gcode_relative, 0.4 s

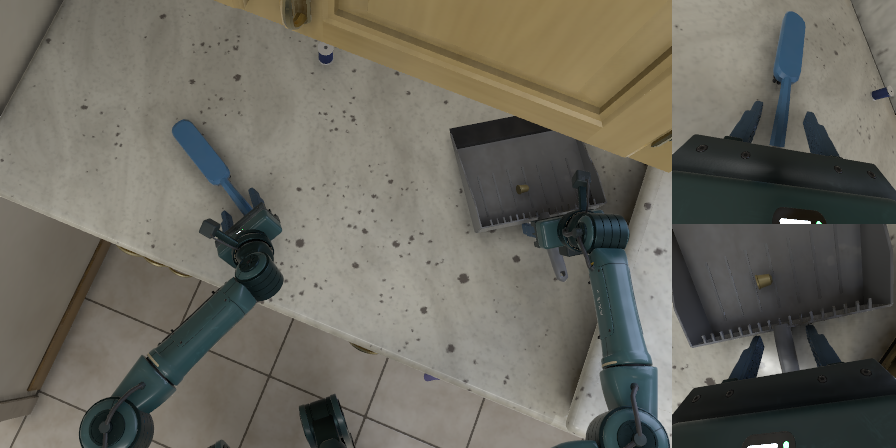R 363 -681 42, 25 -4 -97, -19 -98 -1, 60. L 613 -170 52, 74 -3 -67, 23 -93 30, 58. Camera 323 -230 1149, 17 -8 -98, -39 -92 1

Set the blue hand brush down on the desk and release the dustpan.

T1 G91 G1 X-10.7 Y1.6 Z75.5
T2 G91 G1 X-30.4 Y0.9 Z69.6 A0.0 B-0.1 C0.2 S57.8
